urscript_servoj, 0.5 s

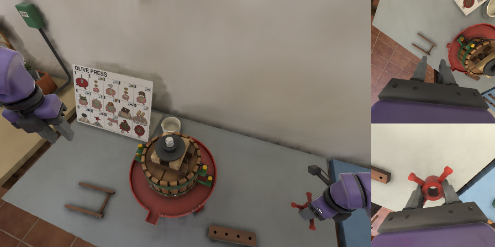R joints 112 124 46 138 32 99 -37, 260 -407 121, 0 0 -100, 46 -89 0, 47. L joints 79 81 121 124 48 138 1, 390 330 363, 0 0 -100, 17 -98 0, 32. Torso joints 795. Base. Head 0 52. Camera 126 -1 754, 62 0 -79, 0 -100 0
servoj([1.9469, 2.1727, 0.7994, 2.4146, 0.5581, 1.7292, -0.6486]) # right
rq_move(127) # right
servoj([1.3857, 1.4178, 2.1142, 2.1623, 0.8337, 2.4088, 0.0237]) # left
rq_move(168) # left
set_torso([0.795])
set_base([0.000, 0.000, 0.0000])
set_head([0.0013, 0.9066])

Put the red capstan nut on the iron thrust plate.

servoj([2.1779, 1.7970, 0.9095, 2.4343, 0.7807, 1.9920, -0.5072]) # right
rq_move(155) # right
servoj([1.3832, 1.4212, 2.1149, 2.1632, 0.8370, 2.4043, 0.0247]) # left
set_base([0.000, 0.000, -0.0003])
set_head([0.0022, 0.9040])
